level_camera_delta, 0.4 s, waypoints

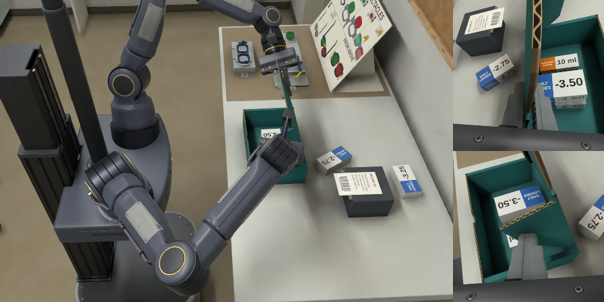R 143 870 833, 15 65 75, 98 0 -19, 0. L 171 851 1031, 23 61 -75, -94 35 -1, 8. Base. Camera 1025, 0 73 68, 100 1 0

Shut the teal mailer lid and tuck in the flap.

R479526499500525500500 L472517497503503467492 B500500500
